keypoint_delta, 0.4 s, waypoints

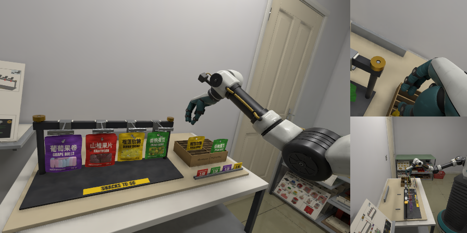R 93 167 658, -22 97 -6, -43 -5 90, 17, tips 15 31 124, 23 63 126, 7 63 125, -10 40 66, -21 39 60. Base. Camera 1230, 3 24 97, 99 -14 0

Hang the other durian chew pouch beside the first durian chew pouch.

R578555565501496480495500488t500500500i500500500m500500500l500500500 B500500500
